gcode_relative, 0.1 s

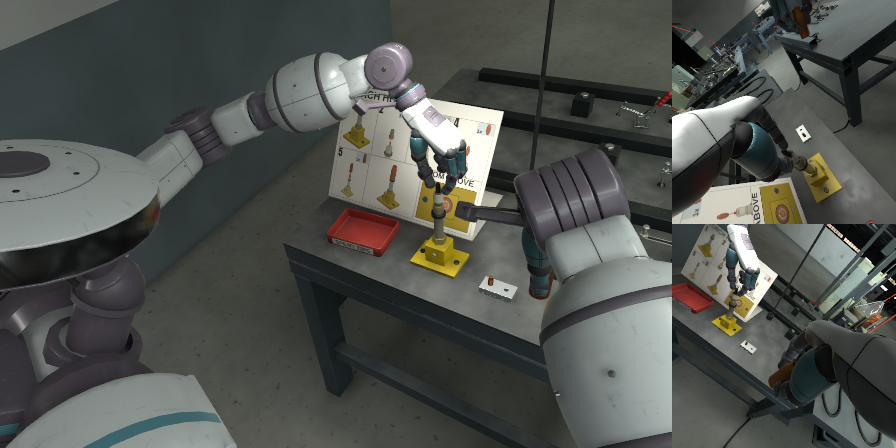R 663 -223 301, 0 0 -100, 90 44 0, 19, tips 22 38 153, 30 81 155, 6 75 154. L 792 111 218, 1 0 -100, -24 97 0, 6, tips 21 -39 153, 24 -77 155, 9 -54 93. Camera 199 -498 849, 38 67 -64, 80 -59 -14

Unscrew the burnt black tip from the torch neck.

T1 G91 G1 X0.0 Y0.0 Z0.0 A0.0 B0.0 C0.0 S4.1
T2 G91 G1 X-0.1 Y-0.2 Z0.5 A0.0 B-0.1 C-4.1 S3.2
T2 M100 (thumb) 0.1 -1.9 0.0
T2 M100 (index) 0.5 2.7 0.0
